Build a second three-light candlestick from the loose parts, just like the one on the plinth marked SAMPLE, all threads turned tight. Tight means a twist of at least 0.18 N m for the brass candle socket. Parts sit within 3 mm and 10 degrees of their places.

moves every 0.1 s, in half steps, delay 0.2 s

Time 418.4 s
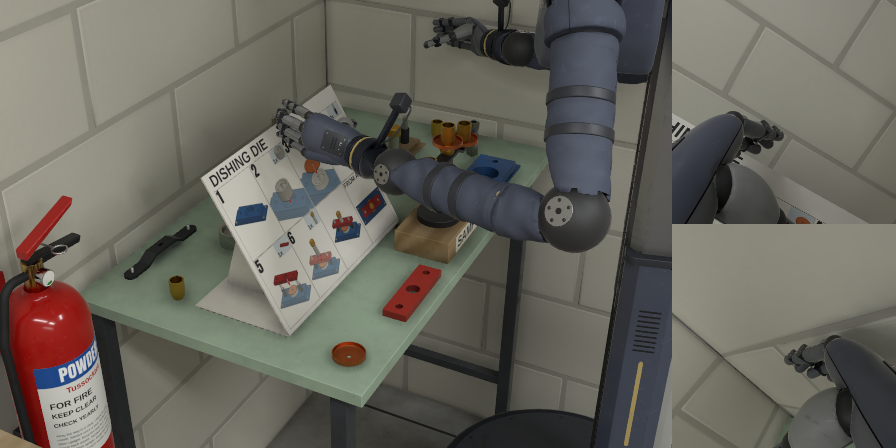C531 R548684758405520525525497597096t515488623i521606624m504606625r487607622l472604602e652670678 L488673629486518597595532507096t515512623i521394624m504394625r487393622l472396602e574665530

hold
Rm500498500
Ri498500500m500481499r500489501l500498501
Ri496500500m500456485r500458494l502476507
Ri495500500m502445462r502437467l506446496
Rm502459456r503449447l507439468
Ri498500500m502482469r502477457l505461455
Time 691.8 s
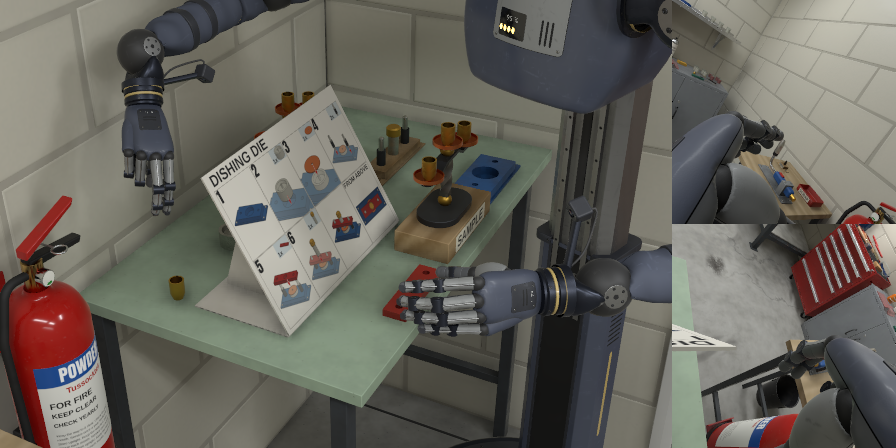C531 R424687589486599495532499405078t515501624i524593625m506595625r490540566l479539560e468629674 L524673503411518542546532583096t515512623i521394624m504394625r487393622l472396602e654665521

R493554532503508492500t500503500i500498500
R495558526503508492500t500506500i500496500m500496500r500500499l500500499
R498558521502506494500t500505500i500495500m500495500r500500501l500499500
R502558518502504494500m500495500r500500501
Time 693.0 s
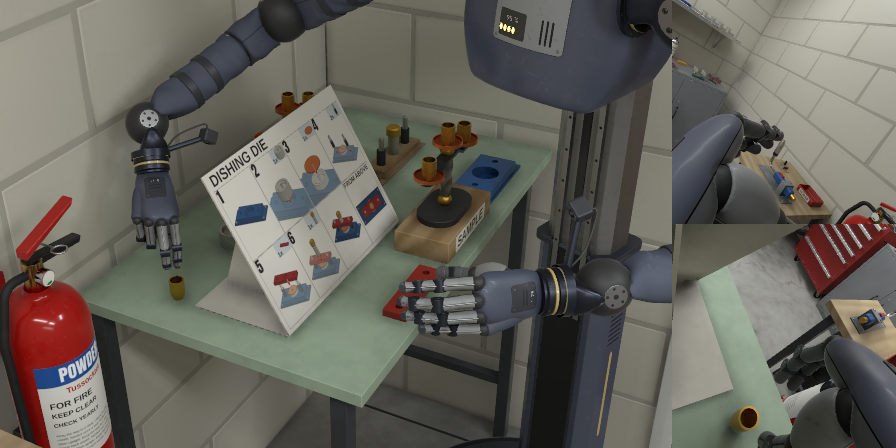C531 R424725603499600500520500402047t515516624i524577626m506578625r490540567l479539560e472642670 L524673503411518542546532583096t515512623i521394624m504394625r487393622l472396602e654665521

R502510501t500501500i500498500m500499500r500500499l500501500
Rt500506499i500496499m500496499r500500499l501501499
Rt500498500i500501500m500500501r500500501l501500501
R500502500
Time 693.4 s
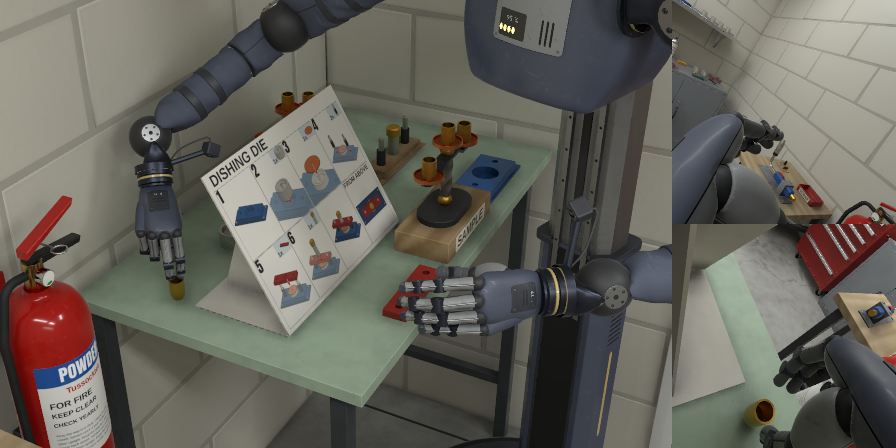C531 R424730604500600500520500402039t515520624i524574625m506576625r490540565l478539559e473646667 L524673503411518542546532583096t515512623i521394624m504394625r487393622l472396602e654665521

R500516500
R501530498
R501534498
R498532499
R500528500
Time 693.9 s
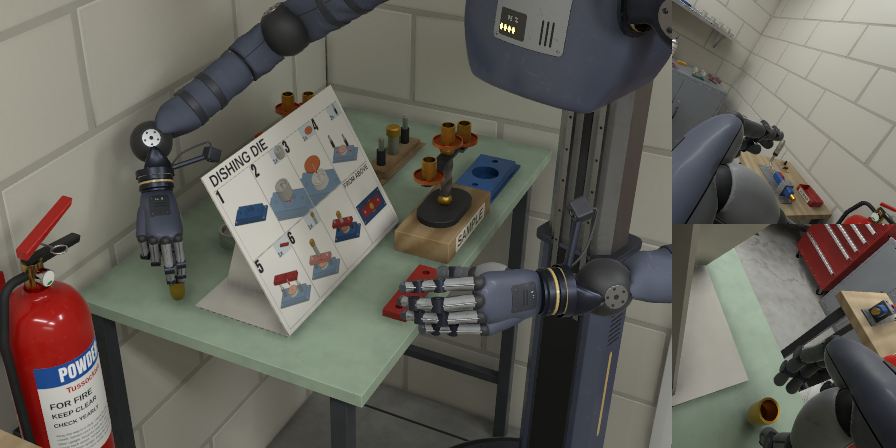C531 R424734604500600500520500402041t515519624i524575625m506576626r490540566l479539560e474648665 L524673503411518542546532583096t515512623i521394624m504394625r487393622l472396602e654665521

R502522501
R500512500
hold
hold
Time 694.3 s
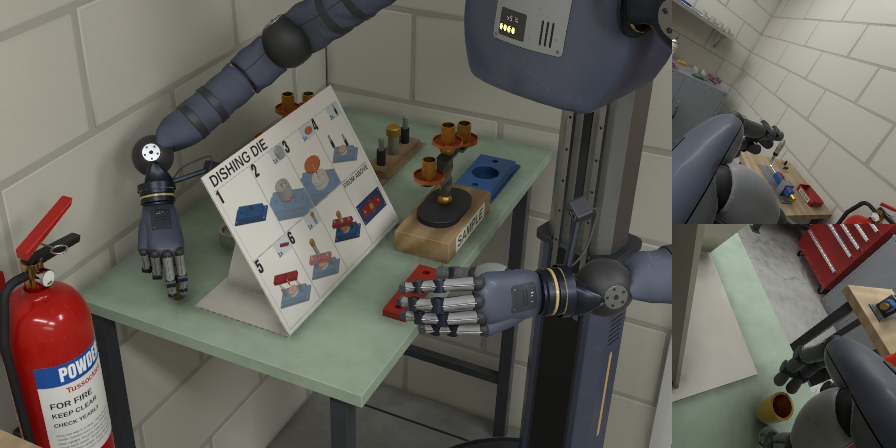C531 R424740604500600500520500402041t515519624i524575625m506576626r490540566l479539560e474652661 L524673503411518542546532583096t515512623i521394624m504394625r487393622l472396602e654665521

Rt500503501i500497501m500495500
Rt500511501i500489501m500487500
Rt500511500i500488500
Rt500505499i500497499m500497499l500500499
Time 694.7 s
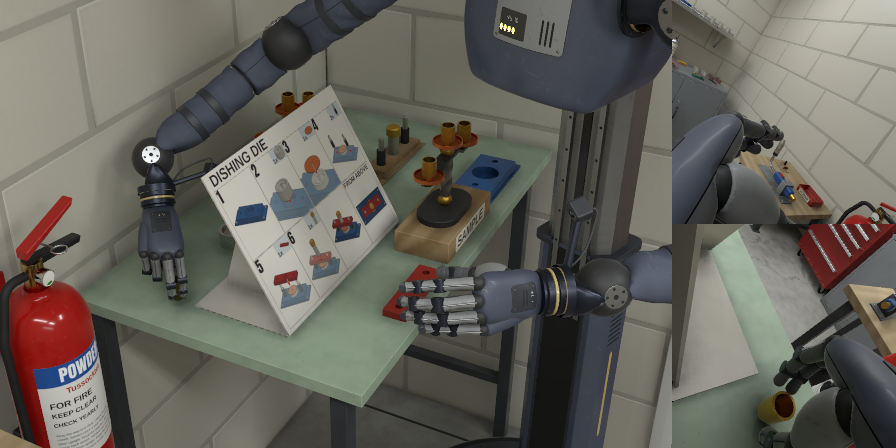C531 R424740604500600500520500402038t515520624i524573626m506573626r490540566l479539560e474652660 L524673503411518542546532583096t515512623i521394624m504394625r487393622l472396602e654665521

Rt500509497i500496498m500496498r500501498l500500498
Rt501513496i499495498m500494497r500500497l500500497
Rt501514497i499493499m500493498r500500497
Rt501512497r500500497l501500497
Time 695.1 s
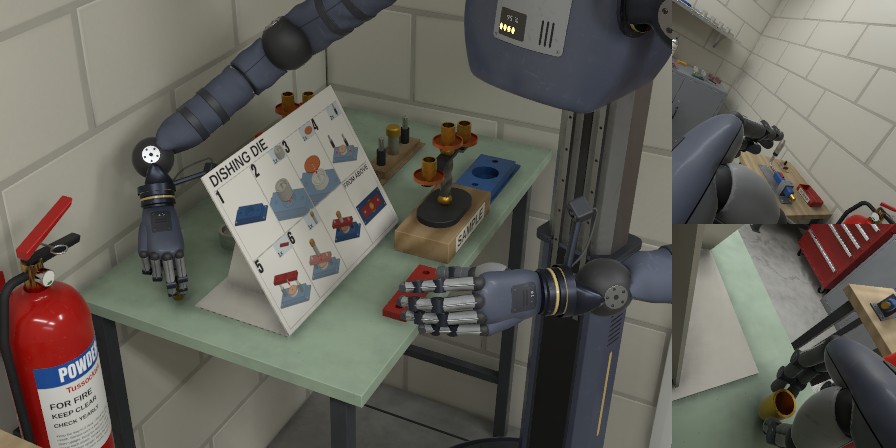C531 R424740604500600500520500402021t515529624i524565625m506565625r490540565l479539559e474652660 L524673503411518542546532583096t515512623i521394624m504394625r487393622l472396602e654665521

Rr500500497
Ri499494498r500500497l501501498
Rr500500497l500500498
R500496500
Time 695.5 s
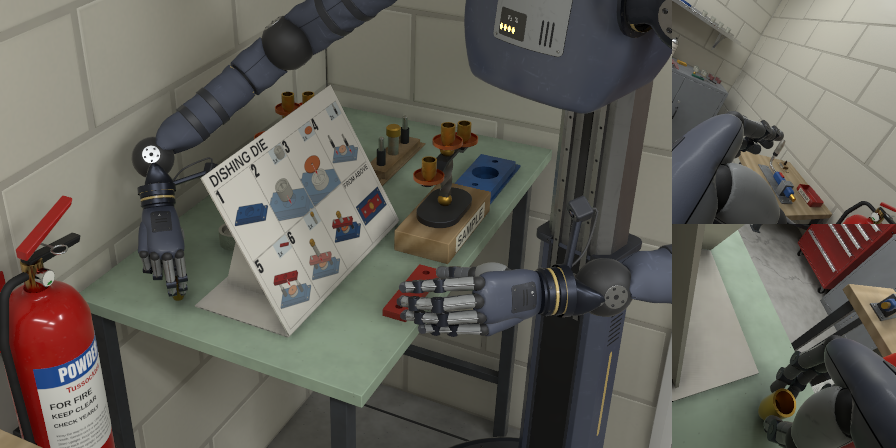C531 R424740604500600500520500402019t515530624i524565625m506564625r490540561l479539555e474652660 L524673503411518542546532583096t515512623i521394624m504394625r487393622l472396602e654665521

R500474500r500501497l500500498
R500448500
R501422496500502500500
R502404489500504500500r499501499l500501499e486446550
